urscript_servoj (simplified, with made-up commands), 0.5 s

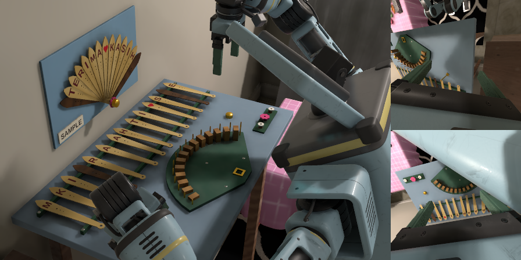R joints 167 10 -79 73 -54 115 -104, 431 -22 1144, 0 0 -100, 0 100 0, 110. L joints 105 84 -44 104 121 -102 11, 426 415 928, 0 -48 -88, 30 84 -45, 110. Torso joints 249. Base. Camera 45 1042 1700, 33 -75 -57, -91 -42 3
right: servoj([2.9107, 0.1681, -1.3805, 1.2745, -0.9375, 2.0109, -1.8201])
right: rq_move(0)
left: servoj([1.8274, 1.4608, -0.7687, 1.8101, 2.1095, -1.7793, 0.1918])
left: rq_move(0)
set_torso([0.249])
set_base([0.000, 0.000, 0.0000])

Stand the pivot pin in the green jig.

right: servoj([2.9095, 0.1685, -1.3807, 1.2758, -0.9375, 2.0099, -1.8196])
left: servoj([2.1467, 1.1993, -1.1377, 1.7432, 1.9772, -1.7823, 0.1714])
set_base([0.000, 0.000, -0.0001])
